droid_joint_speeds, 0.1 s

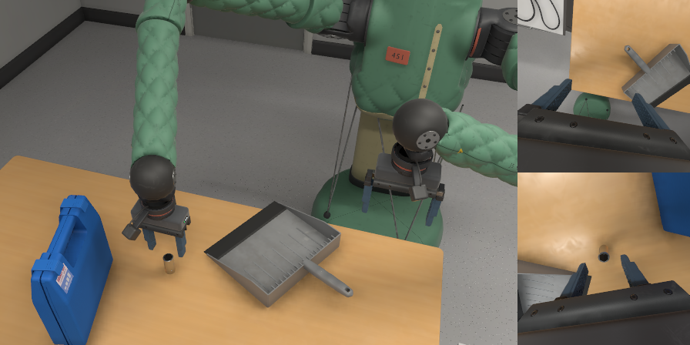R joints -56 141 32 80 124 -64 19, 899 -448 83, -1 0 -100, 0 -100 0, 60. L joints 83 22 -62 93 84 -116 67, 801 12 237, 0 0 -100, 0 -100 0, 110. Torso joints 474. Camera 1532 -45 955, -71 -22 -67, -29 96 0

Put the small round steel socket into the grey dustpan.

[0.00, 0.00, 0.00, 0.00, 0.00, 0.00, 0.00, 0.45, 0.00, 0.00, 0.00, 0.00, 0.00, 0.00, 0.00, 0.00, 0.000]
